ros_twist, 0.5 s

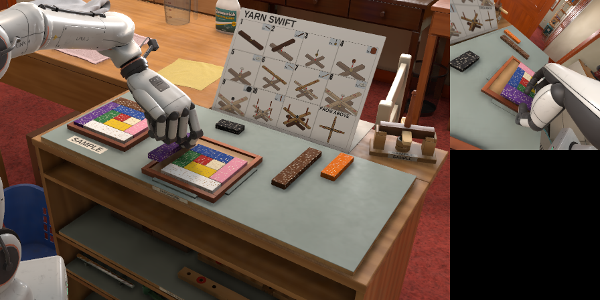R 474 303 911, 2 -2 -100, 65 -76 3, 16, tips 24 40 155, 25 90 157, 9 64 89, -14 61 80, -31 60 72. Base. Camera 287 -770 1563, 24 82 -52, 96 -27 1

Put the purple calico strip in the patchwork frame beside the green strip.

twist: {linear: {x: 0.001, y: -0.001, z: -0.004}, angular: {x: 0.00, y: 0.00, z: 0.00}}
gripper: {position: 0.001}
thumb: {thumb_x: 0.000, thumb_y: 0.000, thumb_z: 0.000}
index: {index_x: 0.000, index_y: 0.000, index_z: 0.000}
middle: {middle_x: 0.000, middle_y: 0.000, middle_z: 0.000}
ring: {ring_x: 0.000, ring_y: 0.000, ring_z: 0.000}
little: {little_x: 0.000, little_y: 0.000, little_z: 0.000}
cmd_vel: {linear: {x: 0.000, y: 0.000}, angular: {z: 0.000}}
